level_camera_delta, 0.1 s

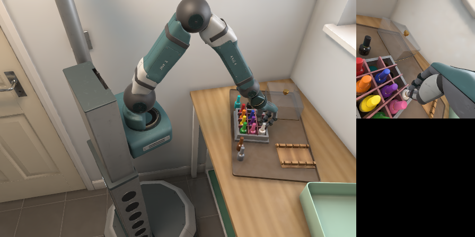R 350 810 769, -2 100 -7, 98 4 20, 1, tips 15 37 124, 21 49 124, 3 58 126. Base. Camera 908, -2 71 70, 100 2 0

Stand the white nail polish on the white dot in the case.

R500504500500500500499t501513495i499497499m501488494 B500500500
